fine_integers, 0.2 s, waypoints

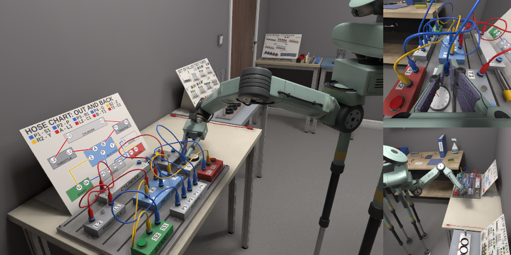R 772 -1 83, 35 83 -44, 92 -39 0, 11. Base. Camera 743 890 579, 0 -92 -40, -100 1 -3
77227,-52,8316,-18829,-12506,-11795,1092,0,0,0

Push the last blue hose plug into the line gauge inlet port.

77084,132,7077,-18965,-12508,-11578,0,2,2,1
